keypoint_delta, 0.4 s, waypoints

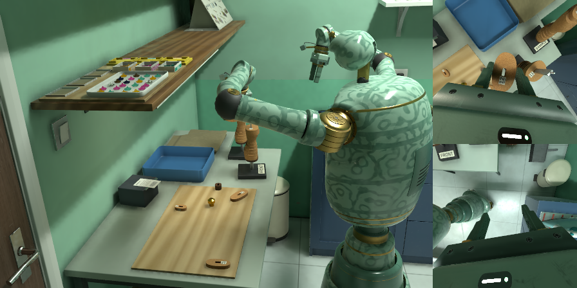R 434 521 2021, -23 97 -10, -8 9 99, 70. L 28 549 1630, -23 89 39, 87 1 50, 47. Base. Camera 843, -2 38 93, 100 5 0

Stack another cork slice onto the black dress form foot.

R500500500 L541459545554495492546495553 B500500500
